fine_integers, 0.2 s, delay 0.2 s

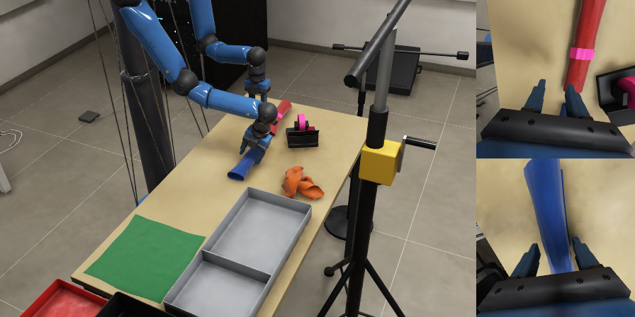R 478 -144 33, -34 0 -94, 94 0 -34, 64. L 400 89 107, -1 0 -100, 100 0 -1, 40. Base. Camera 1190 -1476 1165, -40 69 -60, 89 46 -6
47753,-14390,3254,-20382,-20332,3508,6409,39954,8944,10656,-22166,-22227,86,4005,0,0,0

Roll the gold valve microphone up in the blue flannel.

47486,-14384,3077,-21337,-21292,1795,6409,39981,8947,10635,-22164,-22224,88,4006,0,1,0
